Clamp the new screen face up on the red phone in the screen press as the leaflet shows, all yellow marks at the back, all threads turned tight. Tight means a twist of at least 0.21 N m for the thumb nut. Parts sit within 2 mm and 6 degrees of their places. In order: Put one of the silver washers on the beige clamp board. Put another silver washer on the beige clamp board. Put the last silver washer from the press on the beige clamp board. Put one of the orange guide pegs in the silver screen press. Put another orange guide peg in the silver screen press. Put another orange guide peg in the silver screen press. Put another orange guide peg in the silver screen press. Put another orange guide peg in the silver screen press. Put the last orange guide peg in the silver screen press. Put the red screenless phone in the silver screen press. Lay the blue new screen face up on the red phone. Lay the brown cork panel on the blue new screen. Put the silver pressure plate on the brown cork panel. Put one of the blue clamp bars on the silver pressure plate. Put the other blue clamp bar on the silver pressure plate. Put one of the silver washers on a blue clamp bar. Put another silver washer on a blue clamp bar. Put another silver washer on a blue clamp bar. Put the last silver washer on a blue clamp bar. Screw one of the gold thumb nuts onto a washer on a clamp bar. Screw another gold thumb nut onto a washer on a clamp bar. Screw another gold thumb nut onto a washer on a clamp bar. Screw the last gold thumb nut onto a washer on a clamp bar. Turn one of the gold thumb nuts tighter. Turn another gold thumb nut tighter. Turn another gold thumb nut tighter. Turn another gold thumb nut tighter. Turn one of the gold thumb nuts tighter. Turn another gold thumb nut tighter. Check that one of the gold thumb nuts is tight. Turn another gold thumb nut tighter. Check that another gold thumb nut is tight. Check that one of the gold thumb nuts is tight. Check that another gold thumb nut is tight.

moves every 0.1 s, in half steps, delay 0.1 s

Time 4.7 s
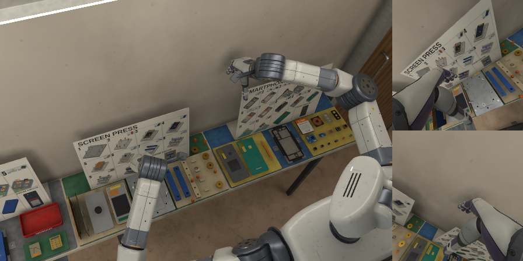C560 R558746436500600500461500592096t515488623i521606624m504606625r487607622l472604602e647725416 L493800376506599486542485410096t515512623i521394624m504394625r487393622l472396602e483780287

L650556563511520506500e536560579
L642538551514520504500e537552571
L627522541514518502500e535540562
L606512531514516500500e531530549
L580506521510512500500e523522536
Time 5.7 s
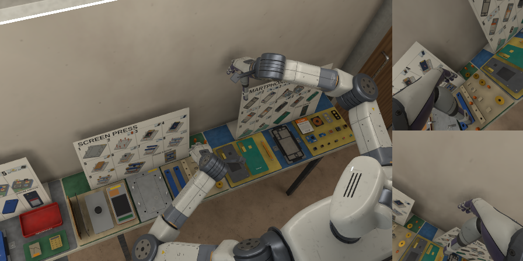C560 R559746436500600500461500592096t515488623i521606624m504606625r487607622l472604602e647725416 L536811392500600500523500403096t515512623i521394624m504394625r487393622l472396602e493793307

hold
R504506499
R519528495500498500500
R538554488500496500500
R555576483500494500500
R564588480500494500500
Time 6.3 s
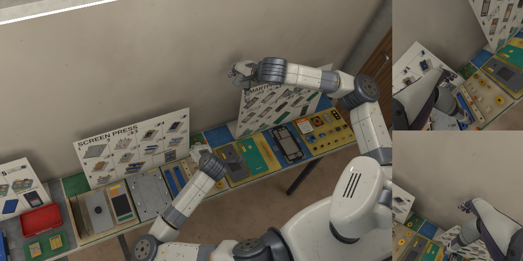C560 R563752434500600500460500591096t515488623i521606624m504606625r487607622l472604602e655730418 L536811392500600500523500403096t515512623i521394624m504394625r487393622l472396602e493793307

R566592480500492500500
R566592478498492500500
R566594478498492500500
R566592478498494500500
R564592478500494500500
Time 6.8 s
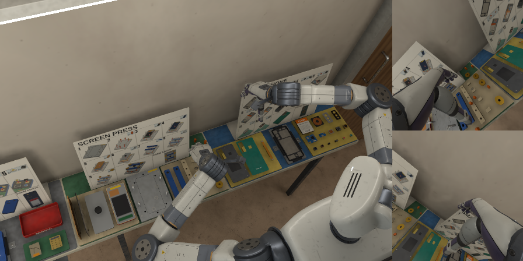C560 R579774429500600500454500589096t515488623i521606624m504606625r487607622l472604602e674743418 L536811392500600500523500403096t515512623i521394624m504394625r487393622l472396602e493793307

R566594478500494500500
R566594478500492500500
R566592478498492500500
R566592478498492498500
R564590480500494498500
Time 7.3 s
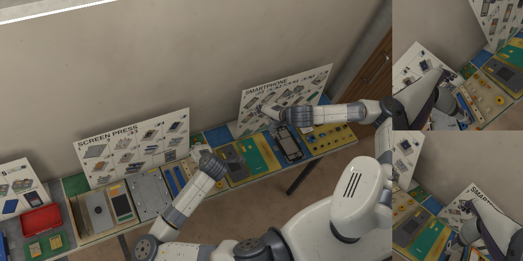C560 R595796424500600500449500586096t515488623i521606624m504606625r487607622l472604602e693753413 L536811392500600500523500403096t515512623i521394624m504394625r487393622l472396602e493793307

R555578483500494500500
R543560487
R524534492
hold
hold
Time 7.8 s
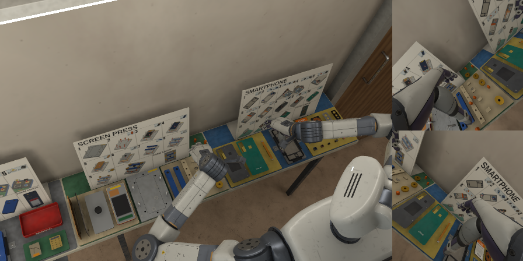C560 R605811421500600500446500584096t515488623i521606624m504606625r487607622l472604602e702758407 L536811392500600500523500403096t515512623i521394624m504394625r487393622l472396602e493793307

hold
hold
B500503500
B500511500
B500522500
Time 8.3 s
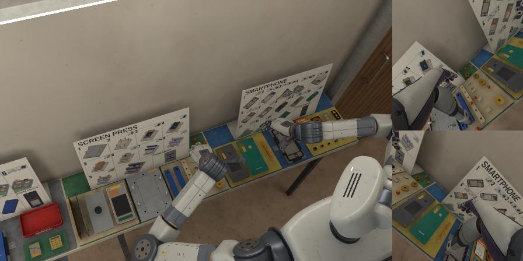C560 R605811421500600500446500584096t515488623i521606624m504606625r487607622l472604602e701758407 L536811392500600500523500403096t515512623i521394624m504394625r487393622l472396602e492793306

B500534500
B500544500
B500552501
B500559501
B500565500
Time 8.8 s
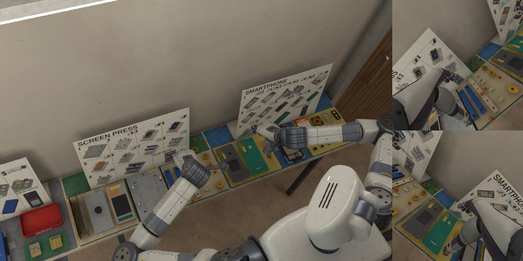C560 R585811413500600500446500584096t515488623i521606624m504606625r487607622l472604602e679758398 L516811383500600500523500403096t515512623i521394624m504394625r487393622l472396602e470793297

R500500500 B500569500
B500569500
B500569501
B500567500
B500563500
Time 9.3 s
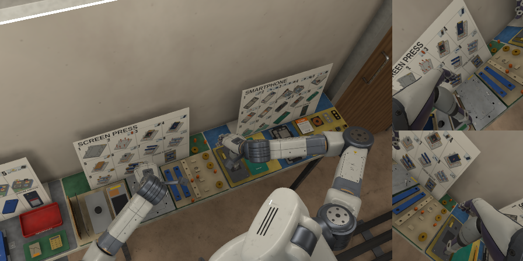C560 R551811399500600500446500584096t515488623i521606624m504606625r487607622l472604602e646758384 L482811369500600500523500403096t515512623i521394624m504394625r487393622l472396602e437793283

B500557500
B500549501
B500539501
B500529500
B500519500
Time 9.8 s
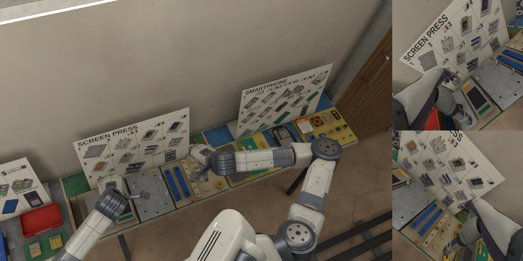C560 R527811388500600500446500584096t515488623i521606624m504606625r487607622l472604602e623758375 L458811359501600500523500403096t515512623i521394624m504394625r487393622l472396602e415793273

hold
hold
hold
hold
hold
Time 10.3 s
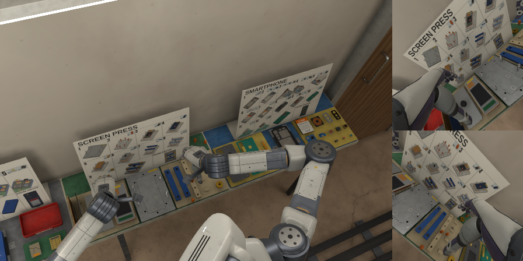C560 R525811387500600500446500584096t515488623i521606624m504606625r487607622l472604602e622758374 L456811358500600500523500403096t515512623i521394624m504394625r487393622l472396602e413793272

hold
hold
hold
hold
hold
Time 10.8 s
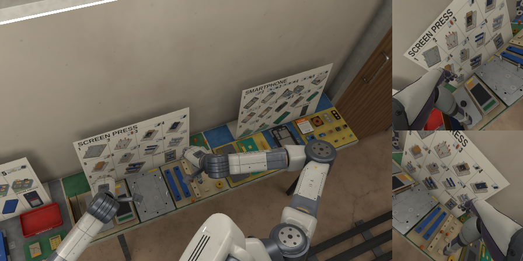C560 R524811387500600500446500584096t515488623i521606624m504606625r487607622l472604602e622758374 L455811358500600500523500403096t515512623i521394624m504394625r487393622l472396602e413793272

R498500498498500500500
R497502493495502503500
R496506487489504506500
R497510479482506509500
R494510473476508510500
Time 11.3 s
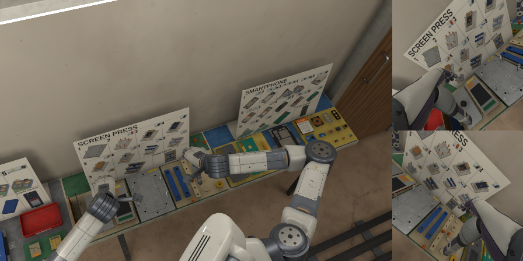C560 R524812385497600495447503585096t515488623i521606624m504606625r487607622l472604602e622759373 L455811358500600500523500403096t515512623i521394624m504394625r487393622l472396602e413793272

R492510464471510514500
R489508458465512517500
R488506451458516522500
R484502447449520524500
R483496443443524525500
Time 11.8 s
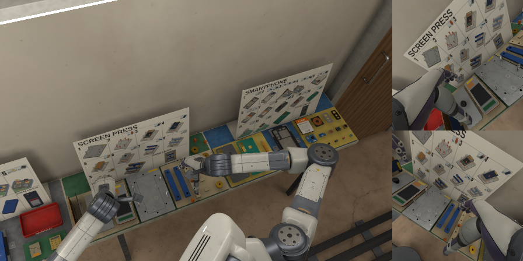C560 R521814374482593468454521587096t515488623i521606624m504606625r487607622l472604602e625761371 L455811358500600500523500403096t515512623i521394624m504394625r487393622l472396602e413793272

R479488442439528527500
R479478442435532526500
R476468446429536527500
R475456453423540528500
R475446466418544529500
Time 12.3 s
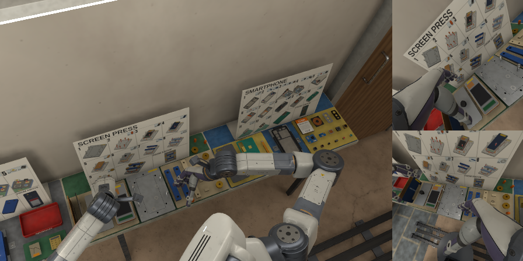C560 R515808359452559435468557575096t515488623i521606624m504606625r487607622l472604602e630764367 L455811358500600500523500403096t515512623i521394624m504394625r487393622l472396602e413793272

R477438478412550528500
R479430493408552528500
R484426512407554526500
R489426531403556525500
R496430548399560524500
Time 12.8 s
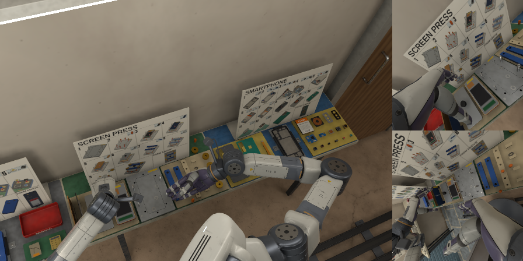C560 R508789357418495443474592530096t515488623i521606624m504606625r487607622l472604602e637766360 L455811358500600500523500403096t515512623i521394624m504394625r487393622l472396602e413793272

R504436565395560524500
R515448581395560522500
R525462595393562521500
R538476601391562521500
R548494605389562521500
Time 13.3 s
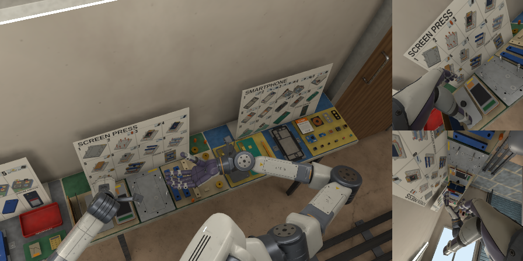C560 R511774378410458514456583465096t515488623i521606624m504606625r487607622l472604602e643766354 L455811358500600500523500403096t515512623i521394624m504394625r487393622l472396602e413793272

R558512605389562521500
R565528598394562519500
R573542589394562519500
R577554575398560518500
R580564559402558519500e520486477
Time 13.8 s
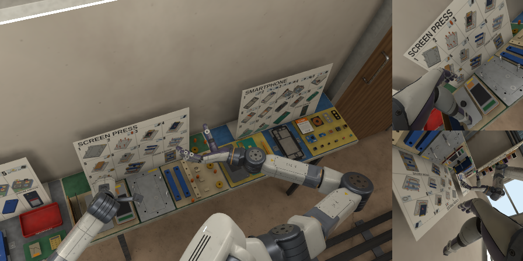C560 R527781404442493581421527445096t515488623i521606624m504606625r487607622l472604602e649762348 L455811358500600500523500403096t515512623i521394624m504394625r487393622l472396602e413793272

R578570543406558517500e518492477
R577574527408556516500e518490479
R575572512410556516500e515484482
R571570499417552515500e515480484
R565566488421550512500e512484486
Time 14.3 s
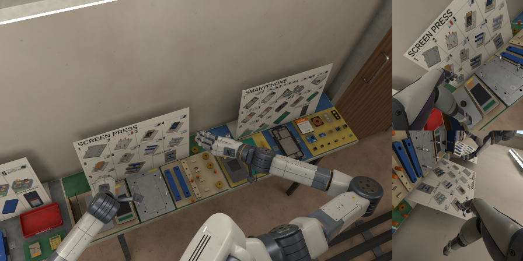C560 R547800413479555581402485485096t515488623i521606624m504606625r487607622l472604602e653759343 L455811358500600500523500403096t515512623i521394624m504394625r487393622l472396602e413793272

R560560479425546510500e510484487
R553552472432544509500
R546546467438542506500
R540540464442538505500
R532532463449534504500
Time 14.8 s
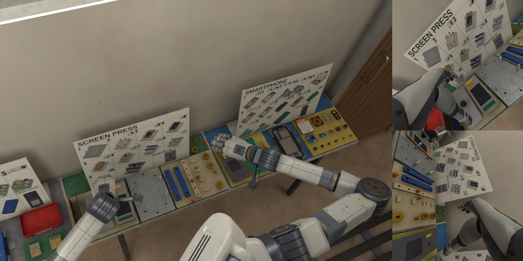C560 R561815405497591541407482532096t515488623i521606624m504606625r487607622l472604602e656755341 L455811358500600500523500403096t515512623i521394624m504394625r487393622l472396602e413793272

R528526464455530503500e507488493
R523520467461524504500e503498492
R519516471467520503500e503496494
R514512476473516502500
R509508481480514501500
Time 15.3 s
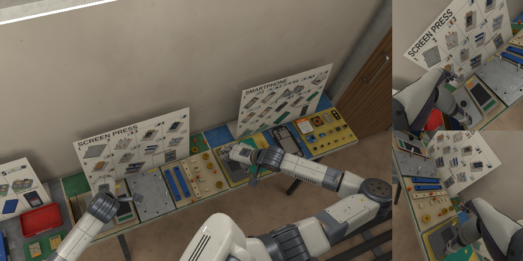C560 R567821396500600509417495556096t515488623i521606624m504606625r487607622l472604602e657752339 L455811358500600500523500403096t515512623i521394624m504394625r487393622l472396602e413793272

R506506487486510500500
R505502493
hold
hold
hold
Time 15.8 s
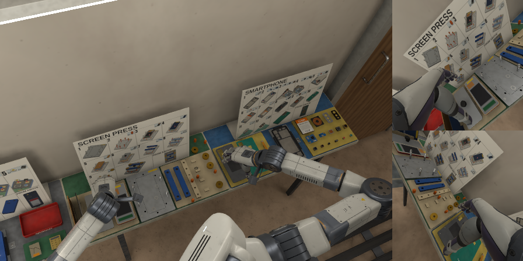C560 R569822393500600500420500560096t515488623i521606624m504606625r487607622l472604602e657751339 L455811358500600500523500403096t515512623i521394624m504394625r487393622l472396602e413793272

hold
Ri499500500m500487500r500495501
Ri496500500m500461491r500472499l501485506
Ri495500500m501444468r501440477l505454502
Ri496500500m502455454r502442452l507437477
Rm502479461r505469448l506454454
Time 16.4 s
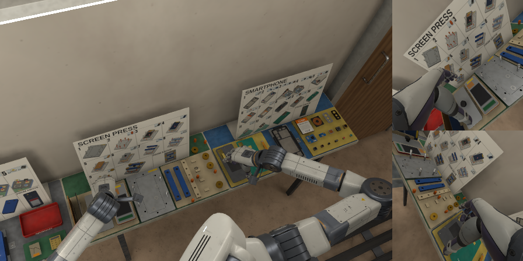C560 R569822393500600500420500560074t515488623i516605624m505549594r489546598l475555602e657752339 L455811358500600500523500403096t515512623i521394624m504394625r487393622l472396602e413793272

Rm501495480r502494469l504484459
Rr500500490l501500481
Rr500500498l500502495
R492502499t500509501i499486501r500500499l501500497
R477506494t500512501i499483499
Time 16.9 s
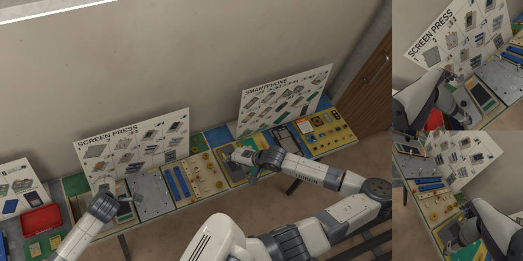C560 R568822393500600500420500560067t515490624i515601625m506544575r490540567l478539561e657752339 L455811358500600500523500403096t515512623i521394624m504394625r487393622l472396602e413793272

R457512489t500513501i500486496
R440518484t500510497i501486483
R426522480t500511490i501489485
R422524479t500513483i501491489
R422524479500500502500t500509486i501491497
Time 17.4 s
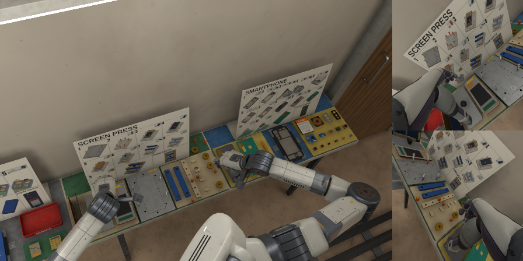C560 R554826389500600500420500560033t516512615i516576608m506544575r490540566l479539560e650771343 L455811358500600500523500403096t515512623i521394624m504394625r487393622l472396602e413793272

R424524480t501511492i501488500
R424524480t501510497i500495500
R424524480502500500500t502510499i501495500
R422524479t500503500i500498499
R424522480t500502499i502492497m500500498r500500498l500501498
